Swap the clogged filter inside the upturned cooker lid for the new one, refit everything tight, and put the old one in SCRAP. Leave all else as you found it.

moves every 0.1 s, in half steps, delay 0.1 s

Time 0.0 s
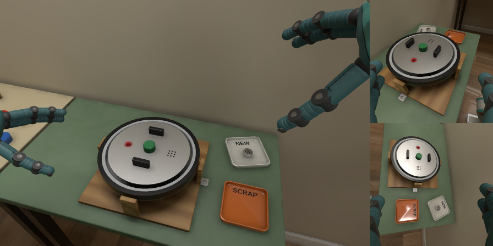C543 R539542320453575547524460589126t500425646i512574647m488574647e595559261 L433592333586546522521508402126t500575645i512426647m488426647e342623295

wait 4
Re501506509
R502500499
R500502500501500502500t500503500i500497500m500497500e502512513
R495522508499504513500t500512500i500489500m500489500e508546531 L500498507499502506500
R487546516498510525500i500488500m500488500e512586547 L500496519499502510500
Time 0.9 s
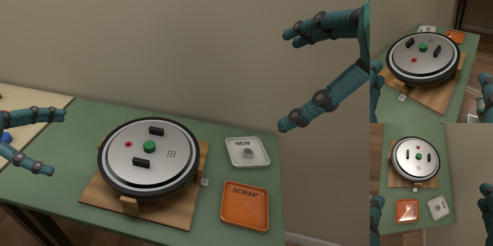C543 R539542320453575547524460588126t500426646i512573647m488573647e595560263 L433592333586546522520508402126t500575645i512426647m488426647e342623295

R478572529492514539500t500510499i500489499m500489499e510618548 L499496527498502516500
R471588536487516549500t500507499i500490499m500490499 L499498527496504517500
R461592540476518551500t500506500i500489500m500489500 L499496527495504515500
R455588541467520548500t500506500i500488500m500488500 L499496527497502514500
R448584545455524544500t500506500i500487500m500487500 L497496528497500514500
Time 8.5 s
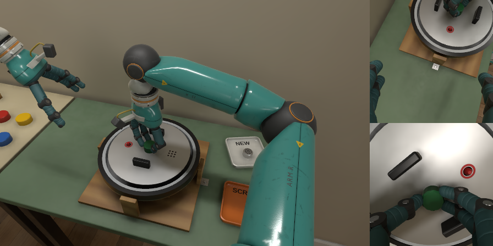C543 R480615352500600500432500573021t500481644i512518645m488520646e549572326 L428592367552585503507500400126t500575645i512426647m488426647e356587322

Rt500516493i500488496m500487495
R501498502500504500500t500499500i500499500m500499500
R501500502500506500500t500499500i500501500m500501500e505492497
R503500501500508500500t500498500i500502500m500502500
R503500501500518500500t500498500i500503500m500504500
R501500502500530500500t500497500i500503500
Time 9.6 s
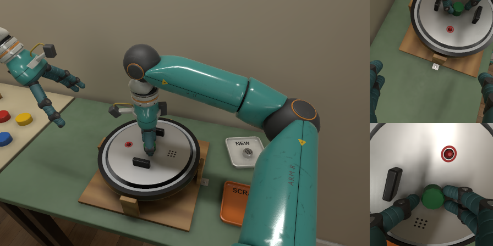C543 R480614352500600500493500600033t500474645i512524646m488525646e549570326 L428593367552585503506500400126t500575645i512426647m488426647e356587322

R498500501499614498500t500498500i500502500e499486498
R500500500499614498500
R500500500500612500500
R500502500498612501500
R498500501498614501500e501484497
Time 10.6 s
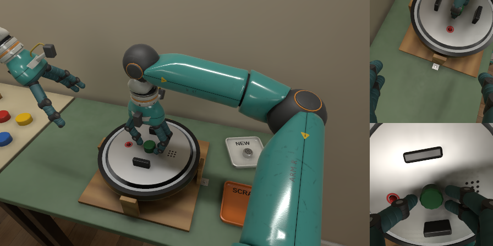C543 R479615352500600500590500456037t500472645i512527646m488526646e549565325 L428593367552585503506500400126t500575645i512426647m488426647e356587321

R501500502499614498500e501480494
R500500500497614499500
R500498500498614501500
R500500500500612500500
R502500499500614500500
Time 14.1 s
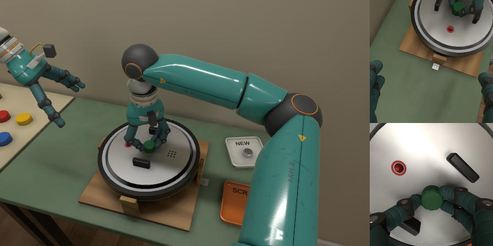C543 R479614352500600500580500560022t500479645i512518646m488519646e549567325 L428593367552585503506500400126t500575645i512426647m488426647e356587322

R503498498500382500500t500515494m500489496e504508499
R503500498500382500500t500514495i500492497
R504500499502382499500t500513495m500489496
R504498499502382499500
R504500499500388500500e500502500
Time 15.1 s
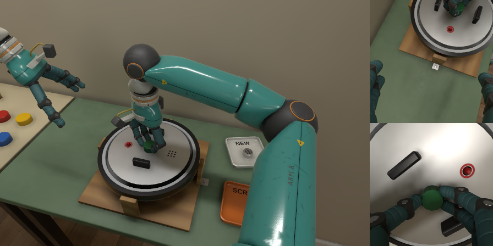C543 R480614352500600500432500573023t500480645i512519646m488520646e549571326 L428593367552585503506500400126t500575645i512426647m488426647e356587321

Rt500511496i500493498m500491497
R503500501t500504499i500497499m500497499
R500500500502506499500t500499500i500501500m500501500
R500500500500516500500t500498500i500502500m500502500
R500500500500530500500t500497500i500503500m500503500
R500500500500554500500t500496500i500504500m500504500
R500500500500578500500t500496500i500505500m500504500
R500500500498596501500t500497500
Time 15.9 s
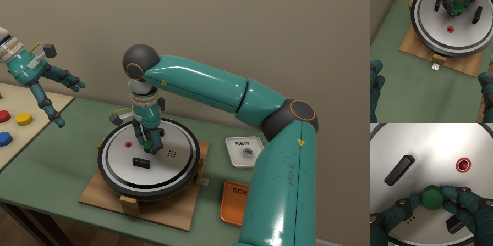C543 R480614352500600500450500587030t500476645i512523646m488524647e549571326 L428593367552585503506500400126t500575645i512426647m488426647e356587322

R497500499498608501500t500498500
R497500499500612500500e499484498
R498500501500614500500
R500498500498614501500
R500500500498614501500
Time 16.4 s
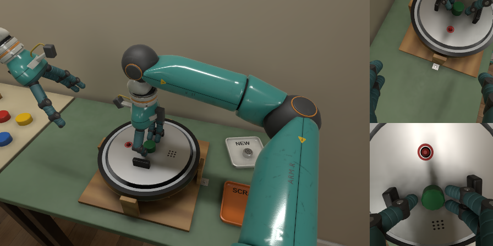C543 R479614352500600500543500590037t500473645i512526646m488527647e549568325 L428593367552585503506500400126t500575645i512426647m488426647e356587322

R500500500498614501500
R498500501498614501500
R498500501499614498500e499484498
R501500502499614498500
R501500502500612500500
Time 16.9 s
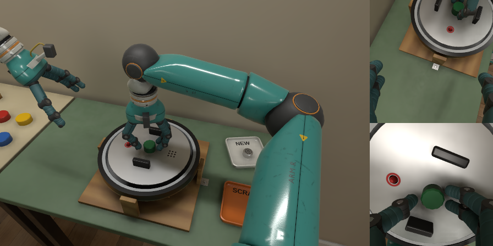C543 R479614352500600500600500507037t500473645i512527646m488527647e549566325 L428593367552585503507500400126t500575645i512426647m488426647e356587322

R501502502498612501500
R500500500498614501500e499482496
R500498500500614500500
R502498499500614500500
R501500502498614501500
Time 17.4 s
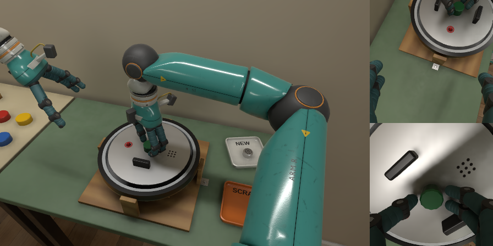C543 R479614352500600500556500417037t500473645i512527646m488527647e549562324 L428593367552585503506500400126t500575645i512426647m488426647e356588322

R501500502498612501500
R500500500497614499500
R502500499497614499500
R502500499500612500500e499484496
R502500499500604500500
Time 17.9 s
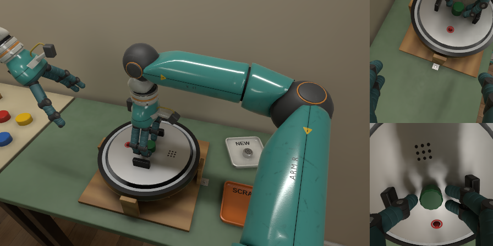C543 R480614352500600499457500410037t500473645i512527646m488527647e549559323 L428593367552585503506500400126t500575645i512426647m488426647e356587322

R499500498500590500500
R500502500498554501500
R500500500500520500500
hold
hold
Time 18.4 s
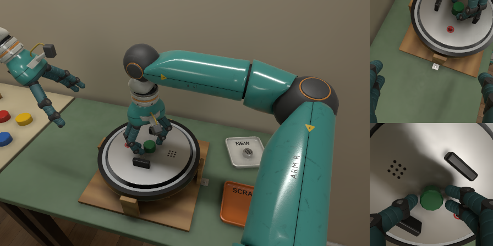C543 R480614352500600500412500453037t500473645i512527646m488527647e549557323 L428593367552585503506500400126t500575645i512426647m488426647e356587322

Rt500504500i500496500m500496500
R501498502498496501500m500495500
R501498502498492501500t500505500i500496500m500495500
R501500502500486500500t500504500i500496500m500495500
R500500500502470499500t500503499m500497499
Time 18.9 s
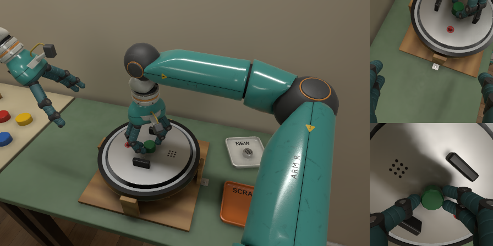C543 R480614352500600500413500450028t500477645i512523646m488522647e549557323 L428593367552585503506500400126t500575645i512426647m488426647e356587322

R500500500502452499500t500515495i500489497m500488496
R500500500500426500500t500517493i500488496m500486495e501506502
R500500500500402500500t500518493i500487495m500486495
R497500499500388500500t500517493i500488496
R497500499502382499500
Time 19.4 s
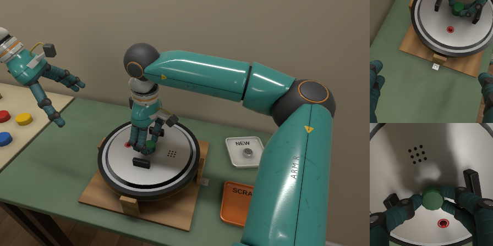C543 R480614352500600500461500408023t500480645i512519646m488520646e549559323 L428593367552585503507500400126t500575645i512426647m488426647e356587322

R499498498503380501500t500519493i500487496m500485495e499510503
R499498498501380502500t500517494i500488497m500486496
R499498498500382500500t500518493i500488496
R499500498502382499500t500519492i500487496m500486495
R498500497502382499500e501508502
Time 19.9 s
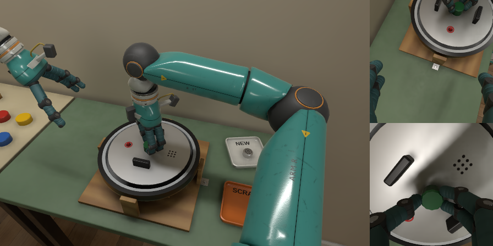C543 R479614352500600500563500423023t500479645i512519646m488519646e549563324 L428593367552585503506500400126t500575645i512426647m488426647e356587322

R499500496500382500500t500517493i500489496m500487496
R501500497500380500500t500515495i500491497m500489497
R501500497500380500500t500515494
R501500497503382501500
R501500497503382501500t500514495i500491497m500490497e503508501
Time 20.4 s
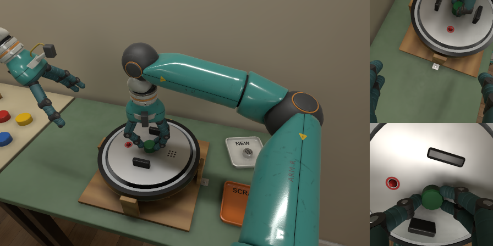C543 R479614352500600500598500520023t500479645i512519646m488520646e549566325 L428593367552585503507500400126t500575645i512426647m488426647e356587321

R502500496500380500500
R502500496500382500500
R502500499500380500500
R502500499502382499500e498502501
R502500499502382499500
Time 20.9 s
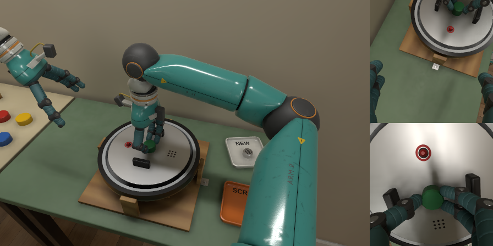C543 R479614352500600500527500596023t500480645i512519646m488520646e549569326 L428593367552585503506500400126t500575645i512426647m488426647e356587322

R502500499500382500500t500508497i500495498m500493498
R503500501500386500500
R503500501500400500500
R502500499500438500500t500510497i500493498m500492497
Rt500511496i500492498m500491497
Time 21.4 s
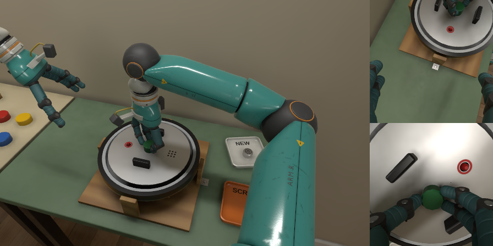C543 R480614352500600500435500576024t500479645i512520646m488520647e549571326 L428593367552585503507500400126t500575645i512426647m488426647e356587322

Rt500512496i500491498m500490497
Ri500491497
Rt500509497i500493498m500492498
Rt500503499i500498499m500497499
R500500500500504500500t500499500i500501500m500501500
R500500500500514500500t500498500i500502500m500502500
R498500501500530500500t500497500i500503500m500503500
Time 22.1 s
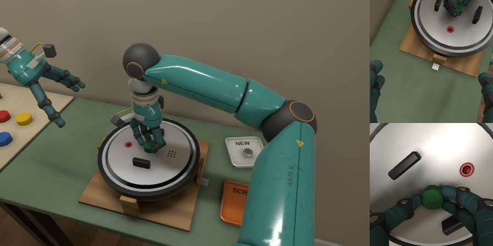C543 R480614352500600500434500575026t500479645i512521646m488522647e549571326 L428593367552585503506500400126t500575645i512426647m488426647e356587322

R498500501500554500500t500496500i500504500m500504500
R500500500500578500500
R500500500500596500500e501484497
R500500500498608501500t500498500
R499500498498612501500i500501500
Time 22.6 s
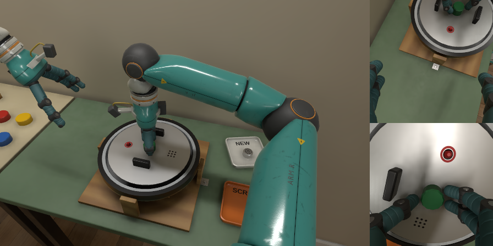C543 R479614352500600500493500600034t500474645i512525646m488526647e549570326 L428592367552585503507500400126t500575645i512426647m488426647e356587322

R500502500498612501500
R498498501500612500500
R498498501500614500500t500499500
R498500501500614500500e499484498
R501502502498614501500
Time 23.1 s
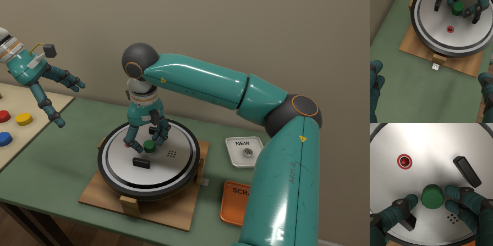C543 R479614352500600500583500556036t500473645i512526646m488526647e549568325 L428593367552585503506500400126t500575645i512426647m488426647e356587321

R501500502498614501500
R500500500498614501500
R498500501497614499500
R501500502499612498500e498482497
R501500502500612500500
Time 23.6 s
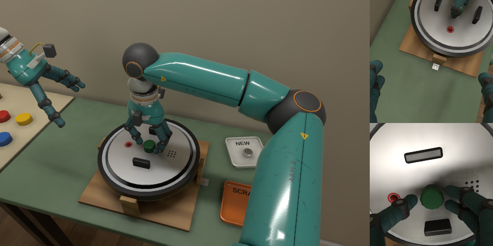C543 R479614352500600500590500456037t500472645i512526646m488526647e549565325 L428593367552585503506500400126t500575645i512426647m488426647e356587322

R500500500500614500500
R500500500498614501500
R503500501498614501500
R503500501498614501500
R500500500500612500500e501482494
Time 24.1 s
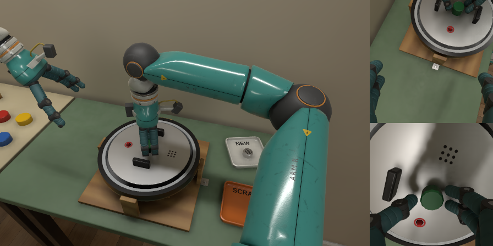C543 R480614352500600500507500400037t500472645i512526646m488526647e549561324 L428593367552585503506500400126t500575645i512426647m488426647e356587322

R500500500499612498500
R502498499497612499500
R500500500498606501500
R502500499498590501500
R502500499500554500500
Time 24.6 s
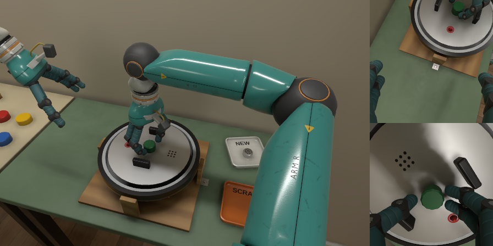C543 R480614352500600500420500440037t500472645i512526646m488526647e549558323 L428593367552585503506500400126t500575645i512426647m488426647e356587322

hold
R500500500500504500500
hold
hold
R500500500500498500500t500503500i500496500m500495500
R500500500500496500500t500504500
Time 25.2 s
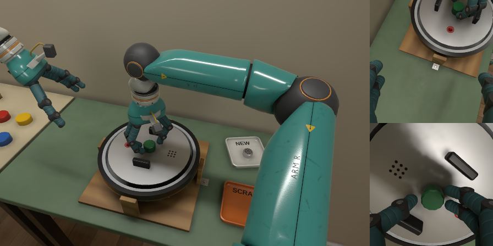C543 R480614352500600500411500454037t500472645i512526646m488526647e549557323 L428593367552585503506500400126t500575645i512426647m488426647e356587322

R500500500500492500500t500504500i500495500m500495500
R500500500500486500500t500504500i500496500m500496500
R500500500500470500500t500499500i500501500m500499500e502498499
R500500500500452500500t500507498i500495499m500493498
R500500500502426499500t500516494i500488496m500486495
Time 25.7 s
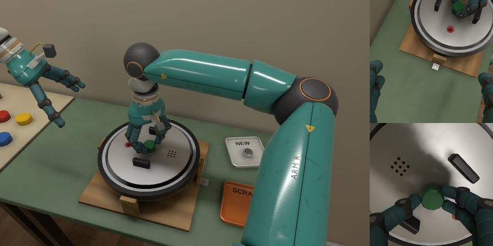C543 R480614352500600500418500443027t500477645i512521646m488521647e549557323 L428593367552585503507500400126t500575645i512426647m488426647e356587322

R500502500502402499500t500513496i500490497m500489496
R498500501500388500500t500514495i500490497m500488496
R498500501500382500500t500516494i500489496m500487495e501508502
R499500498503382501500m500486495
R499500498503382501500t500515494m500487495
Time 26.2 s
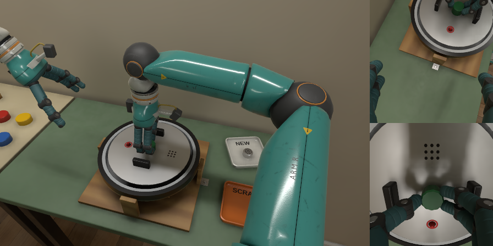C543 R480614352500600500492500400023t500479644i512519646m488520646e549560324 L428593367552585503506500400126t500575645i512426647m488426647e356587322

R499500498500382500500t500514494i500490497m500488496
R499500498502380499500t500517493i500489496m500487495
R499500498502380499500t500519492i500487496m500485495
R498500497502380499500t500522490i500485494m500482493
R499500498500382500500e498504501
